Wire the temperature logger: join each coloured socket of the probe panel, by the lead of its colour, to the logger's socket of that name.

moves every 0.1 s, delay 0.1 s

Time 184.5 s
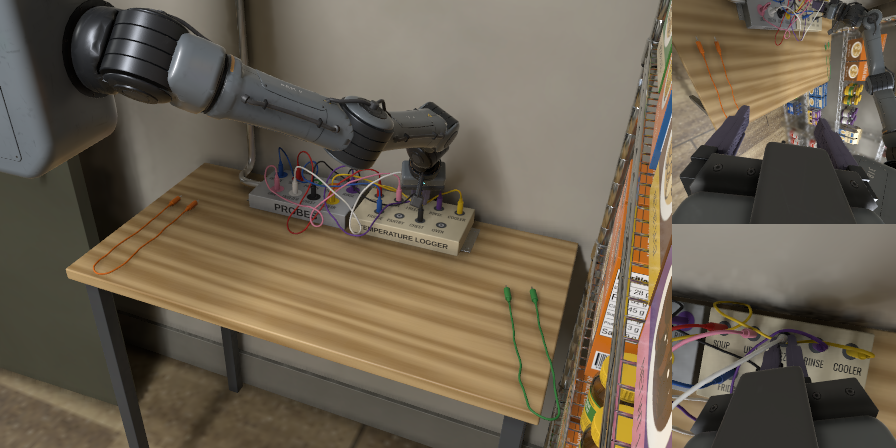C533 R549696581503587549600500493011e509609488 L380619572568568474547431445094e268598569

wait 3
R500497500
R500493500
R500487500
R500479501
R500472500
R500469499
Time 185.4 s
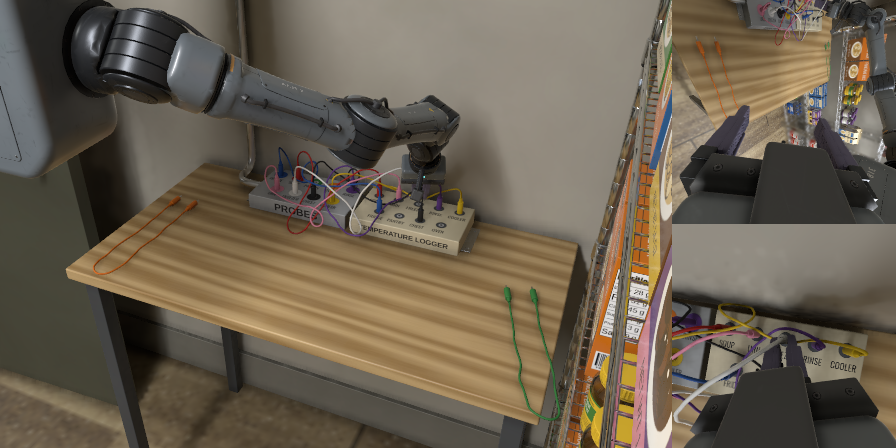C533 R549689581503587549600500493011e511607484 L380619572568568474547431445094e268598569

R500469498
R498473496
R494486491e507492484
R493501487
R495516491
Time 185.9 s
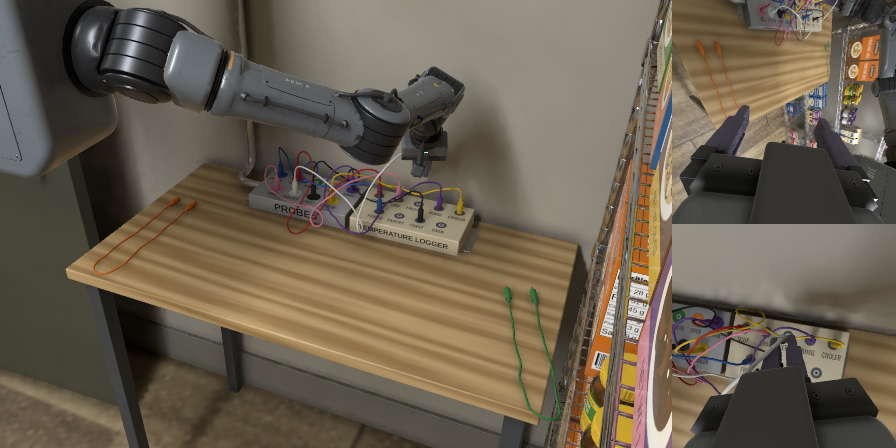C533 R548677578504587549600500493011e515602476 L380619572568568474547431445094e268598569

R498525497
R499528501
R500526501
R502518503
R504509506
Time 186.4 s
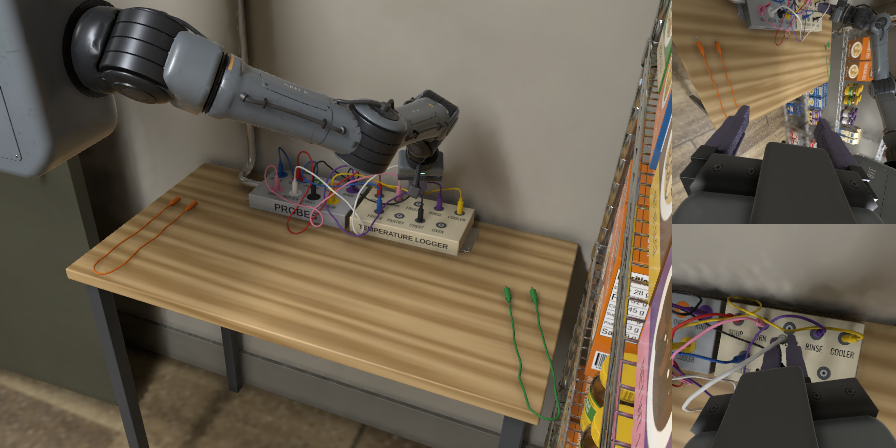C533 R547690576503587549600500493011e512607480 L380619572568568474548431445094e268598569

R505504509
R505502509
R504501506
R502500504
hold
